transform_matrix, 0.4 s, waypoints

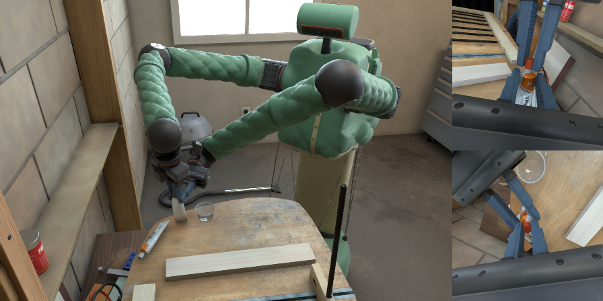R 853 -75 156, -15 -10 -98, 11 99 -11, 13. L 843 -81 126, 95 26 -18, 27 -96 0, 27. Camera 1382 533 771, -67 -53 -52, -62 79 -1
right matrix: -0.982 0.109 -0.152 0.853 0.124 0.988 -0.097 -0.075 0.140 -0.114 -0.984 0.156; gripper: 0.013
left matrix: 0.177 0.268 0.947 0.843 0.048 -0.964 0.263 -0.081 0.983 -0.001 -0.183 0.126; gripper: 0.027

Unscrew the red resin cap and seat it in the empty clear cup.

right matrix: -0.693 -0.704 -0.153 0.853 -0.699 0.709 -0.093 -0.075 0.174 0.042 -0.984 0.155; gripper: 0.000
left matrix: 0.178 0.267 0.947 0.843 0.047 -0.964 0.263 -0.080 0.983 -0.003 -0.184 0.125; gripper: 0.025
